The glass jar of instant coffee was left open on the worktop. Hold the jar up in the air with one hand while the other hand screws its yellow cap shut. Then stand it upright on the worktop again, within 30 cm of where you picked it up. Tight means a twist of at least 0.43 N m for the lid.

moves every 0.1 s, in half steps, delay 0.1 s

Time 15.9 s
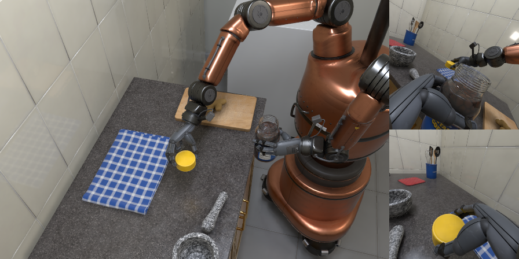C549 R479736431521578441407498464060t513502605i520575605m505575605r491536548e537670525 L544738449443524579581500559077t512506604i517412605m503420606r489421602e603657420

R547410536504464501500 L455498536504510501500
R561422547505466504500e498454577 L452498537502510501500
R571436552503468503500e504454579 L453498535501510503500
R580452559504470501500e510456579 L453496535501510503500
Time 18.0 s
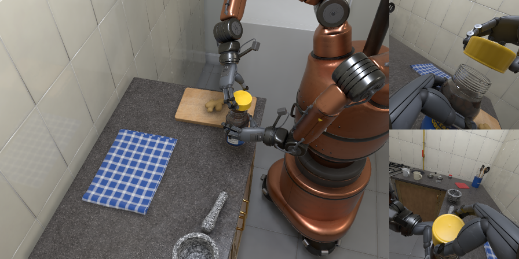C549 R524713465545583467441500419060t513502605i519575605m505575606r491536548e544648567 L523738465456520588590501544077t512506604i517412605m503420606r489421602e592662429

R499506504503500503500 L502496501
R496514505504500506500
R497518503503500505500 Lt505470502i500513503r499500501
R499516502
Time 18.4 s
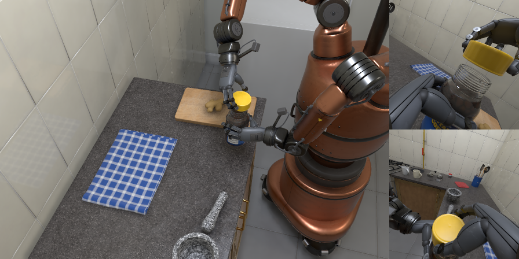C549 R523715465543585469441500419060t514502605i519575605m505575606r491536548e544648566 L523738465456520588590501544077t512506604i517412605m503420606r489420602e592662429

R500514500 Lr500501500
R500510500 L502498501r501504500
R498506499
R496504499 Lr501500500
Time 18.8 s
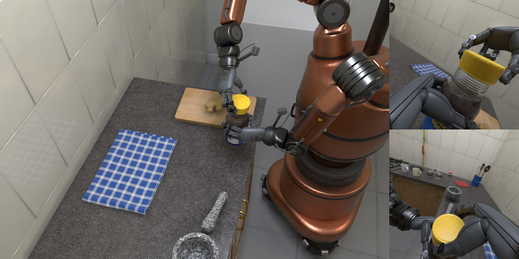C549 R523718465543585469442499419060t514502605i519575605m505575606r491536548e543649566 L523738465456520588590501544077t513506604i517412605m503420606r489421602e592662429

R499504502
R503502505498500499500t499507500m500496499
R504500508497500497500 Lr500501500
R502500507497500495500
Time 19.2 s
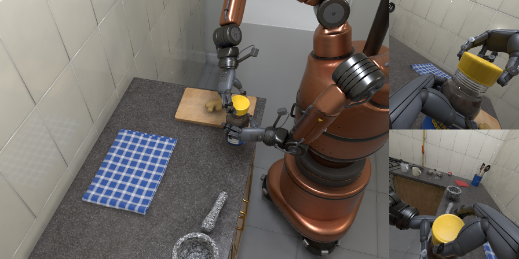C549 R522719465543585468442499419060t514502604i519575605m505574605r491536548e543650566 L523738465456520588590501544077t513506604i517412605m503420606r490421602e592662429

R499502504494500492500
R496504499493498489500
R496506501491500489500
R498506499491500489500
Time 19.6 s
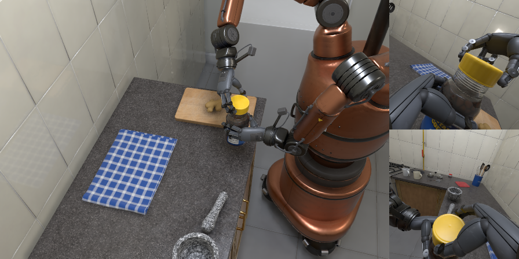C549 R522720466548581465442499419060t513502604i519575605m505575605r491536548e541654569 L523738465456520588590501544077t513506604i517412605m503420606r489421602e592662429

R499504502
hold
hold
hold
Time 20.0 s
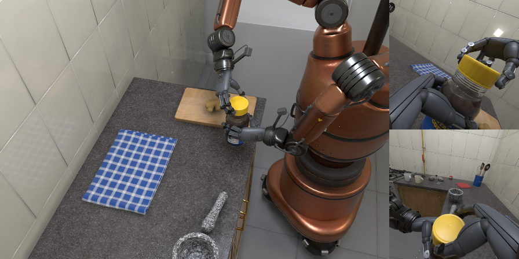C549 R522720466552577462442499419060t513502604i519575605m505575605r491536548e539659571 L523738465456520588590501544077t513506604i517412605m503420606r489421602e592662429

R500506500t499508501i500496501m500495500
R500514500t499510501i500495501m500494500r500500499
R502516501
R502512501t500509500
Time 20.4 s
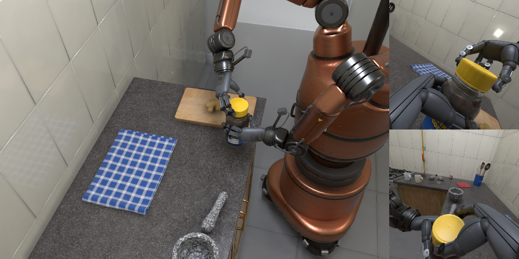C549 R521722466552577462442499419060t512502605i520575606m505575605r491536547e539660571 L523738465456520588590501544077t513506604i517412605m503420606r489421602e592662429

R502506501t500503500i500499500m500498500 Lt503470502i500512503m501510500r499501500
Rt500499500i500501500m500501500r500500501
Rt500497500i500504500m500504500
Rt500495500i500506500m500506500
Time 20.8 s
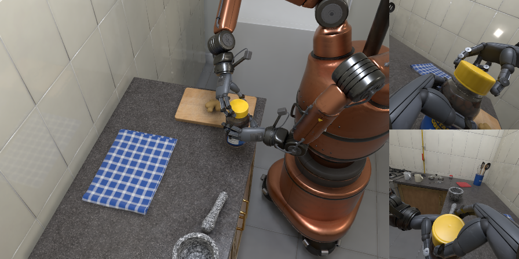C549 R522724466552577462442499419062t513500605i520576606m505575605r491536547e538661570 L523738465456520588590500544077t512506604i517412605m503420606r489421602e592662429

Rt500491500i500509500m500511500r500499503
Rt500494500m500508500r500498505
Rr500498505
Rr500499504
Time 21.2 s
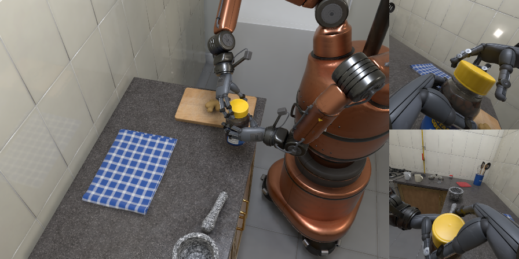C549 R522724466552577462442499419080t512492604i520585606m506585606r491534551e538661570 L523738465456520588590501544077t512506604i517412605m503420606r489421602e592662429

R502498501503498505500r500500503
R503498499509496511500
R503498497515494519500i500501500
R505496497515492524500
